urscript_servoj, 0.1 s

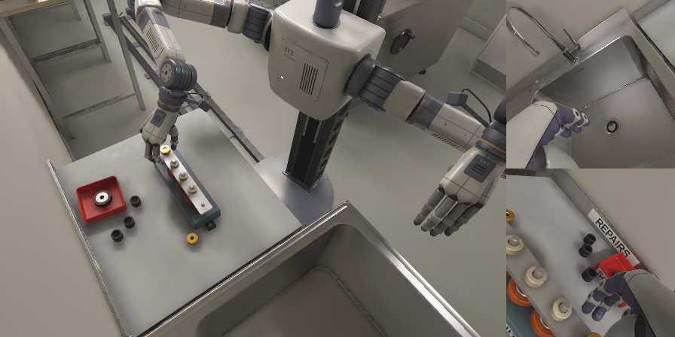R joints 111 43 -109 116 -114 65 -107, 548 -127 934, 0 0 -100, 99 13 0, 42, tips 13 17 125, 23 74 125, 6 74 125, -10 40 66, -21 38 59. L joints -51 77 103 118 97 -103 16, 323 480 1110, 0 0 -100, -100 0 0, 96, tips 15 12 123, 21 -106 124, 4 -106 125, -13 -107 122, -28 -104 102. Torso joints 594. Base. Camera 833 412 1673, -46 -36 -81, -67 74 5
servoj([1.9352, 0.7563, -1.8974, 2.0259, -1.9862, 1.1324, -1.8681]) # right
rq_move(145) # right
set_thumb([0.013, 0.017, 0.125]) # right
set_index([0.023, 0.074, 0.125]) # right
set_middle([0.006, 0.074, 0.125]) # right
set_ring([-0.010, 0.040, 0.066]) # right
set_little([-0.021, 0.038, 0.059]) # right
servoj([-0.8939, 1.3415, 1.8030, 2.0618, 1.6902, -1.8048, 0.2737]) # left
rq_move(0) # left
set_thumb([0.015, 0.012, 0.123]) # left
set_index([0.021, -0.106, 0.124]) # left
set_middle([0.004, -0.106, 0.125]) # left
set_ring([-0.013, -0.107, 0.122]) # left
set_little([-0.028, -0.104, 0.102]) # left
set_torso([0.594])
set_base([0.000, 0.000, 0.0000])

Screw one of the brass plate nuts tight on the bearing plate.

servoj([1.9451, 0.8144, -1.8983, 2.1099, -2.0057, 1.1539, -1.8416]) # right
rq_move(153) # right
set_thumb([0.015, 0.020, 0.124]) # right
set_index([0.023, 0.074, 0.126]) # right
set_ring([-0.010, 0.041, 0.065]) # right
set_little([-0.021, 0.039, 0.059]) # right
servoj([-0.8931, 1.3437, 1.8053, 2.0653, 1.6915, -1.8071, 0.2790]) # left
set_base([0.000, 0.000, -0.0003])
